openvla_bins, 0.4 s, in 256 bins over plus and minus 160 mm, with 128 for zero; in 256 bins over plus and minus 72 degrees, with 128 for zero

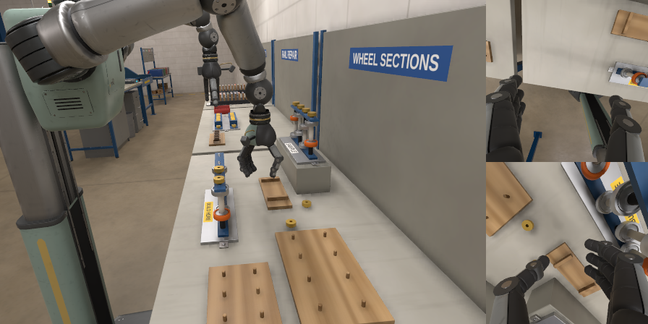R 55 26 908, 5 94 35, -89 -12 44, 56, tips 0 -36 145, 23 35 146, 0 37 146, -23 34 146. L -118 -252 1232, 5 94 35, 18 34 -93, 126, tips 0 76 145, 23 -74 147, 0 -74 147, -23 -74 147. Base. Camera 488, -5 -94 -35

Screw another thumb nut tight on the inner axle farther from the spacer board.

166 146 144 124 54 101 110 128 128 128 128 128 128 128 127 128 128 128 128 128 128 128 128 128 128 255 128 128 128 128 128 128 128 128 128 128 128 128 128 128 128
